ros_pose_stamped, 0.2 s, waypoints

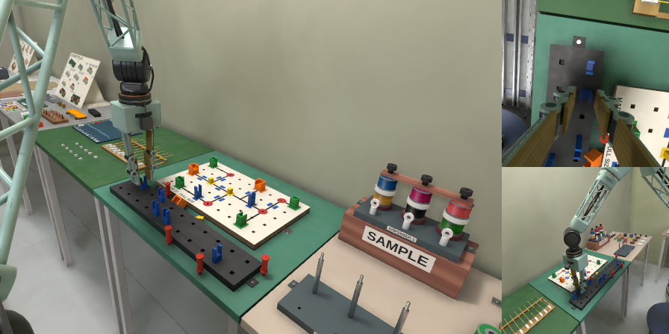R 552 587 52, 0 0 -100, 100 0 0, 34. Base. Camera 103 -249 530, 69 58 -43, 67 -74 7
pose: {position: {x: 0.5520, y: 0.5873, z: 0.0519}, orientation: {x: 0.708, y: 0.706, z: 0.001, w: 0.001}}
gripper: {position: 0.0341}
base: {forward: 0.0000, left: 0.0000, turn_left: 0.000}

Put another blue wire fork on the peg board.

pose: {position: {x: 0.5519, y: 0.5874, z: 0.0518}, orientation: {x: 0.707, y: 0.707, z: -0.002, w: 0.001}}
gripper: {position: 0.0111}
base: {forward: 0.0001, left: -0.0002, turn_left: 0.000}
